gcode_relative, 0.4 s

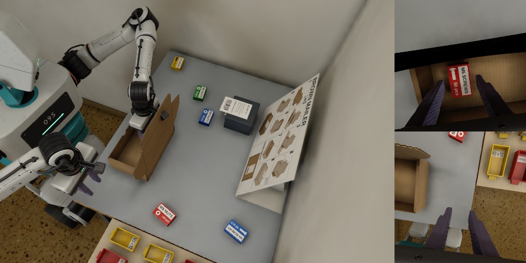R 406 -107 162, -1 5 -100, 12 -99 -5, 34. L 403 183 42, 0 0 -100, 11 -99 0, 63. Base. Camera 823 -247 1010, -24 47 -85, 87 49 3

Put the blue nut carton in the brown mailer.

T2 G91 G1 X-6.6 Y29.9 Z78.5 A-0.1 B-0.1 C1.3 S62.6
